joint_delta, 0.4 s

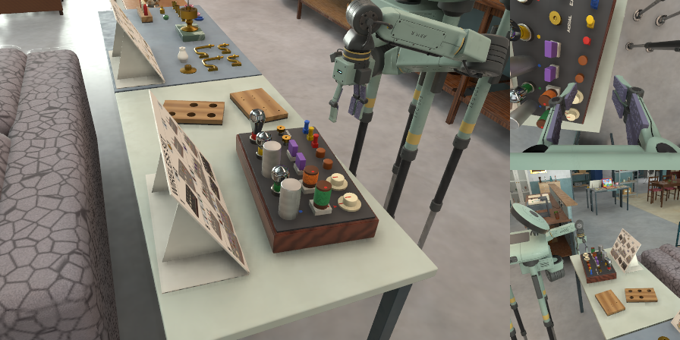R joints -108 108 64 116 62 103 68, 496 271 217, 1 0 -100, -99 -13 -1, 60. Torso joints 616. Base. Camera 1056 1072 727, -29 -75 -60, -94 34 3

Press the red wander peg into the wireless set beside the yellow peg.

R466509497442502526492500 B500500500
